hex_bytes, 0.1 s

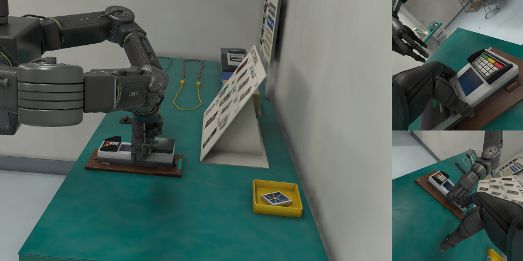R -92 454 1072, 3 100 0, 4 0 100, 81, tips 13 -10 103, 20 87 105, 5 89 106, -8 34 56, -18 33 50. L -114 528 1223, -1 100 -4, 7 4 100, 74, tips 13 5 105, 18 -82 106, 3 -80 107, -10 -80 104, -24 -89 85. Base. Camera 568, 3 35 94, 100 -8 0

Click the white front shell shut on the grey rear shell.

8008008008008008000008008008008008008008008008008008008008008008008028017FB800800800476800800800800800800800800800800800800800800800800800800
